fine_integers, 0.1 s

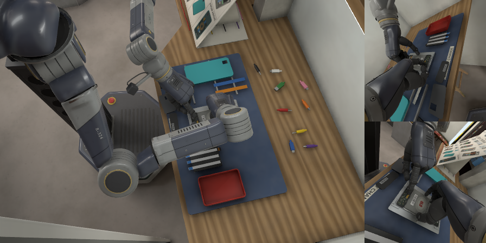R 425 -214 40, 0 0 -100, -17 99 0, 35, tips 15 12 124, 15 81 125, 6 43 75, -10 40 66, -21 39 59. L 324 -166 28, 5 -3 -100, -81 58 -6, 0, tips 33 -78 95, 29 -111 121, 5 -40 64, -10 -37 59, -22 -37 54. Base. Camera 342 -577 920, -2 37 -93, 100 -5 -4
42489,-21356,4041,-2657,31268,6,3491,1526,1244,12421,1500,8149,12533,621,4322,7453,-992,4034,6597,-2133,3917,5947,32362,-16633,2838,-14274,27670,-795,0,3267,-7763,9470,2876,-11123,12084,527,-4049,6396,-972,-3748,5879,-2232,-3714,5450,0,0,0

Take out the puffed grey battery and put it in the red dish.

42501,-21328,3839,-2668,31270,12,3518,1527,1276,12416,1565,8166,12558,621,4322,7463,-978,4042,6649,-2062,3924,5947,32237,-16498,1710,-14306,27692,-636,0,3268,-7765,9507,2898,-10939,12096,525,-4062,6431,-972,-3752,5871,-2199,-3724,5529,4,-1,0
